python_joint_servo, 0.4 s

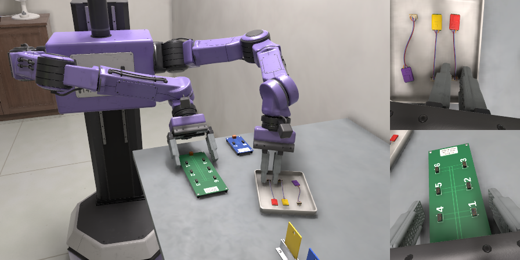R joints 102 -22 76 73 26 94 70, 500 235 21, 77 8 -63, 11 -99 0, 94. L joints 119 62 56 83 85 77 -28, 611 397 21, 31 -13 -94, -38 -93 0, 17. Torso joints 562. Camera 1236 74 519, -86 18 -48, 20 98 1
right.servo_j([1.783, -0.386, 1.332, 1.282, 0.452, 1.633, 1.225])
right.gripper.move(0.094)
left.servo_j([2.084, 1.074, 0.983, 1.442, 1.483, 1.339, -0.489])
left.gripper.move(0.017)
torso.move(0.562)

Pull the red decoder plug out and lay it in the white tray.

right.servo_j([1.890, -0.360, 1.406, 1.356, 0.498, 1.717, 1.181])
left.servo_j([2.192, 1.063, 0.986, 1.420, 1.471, 1.479, -0.549])
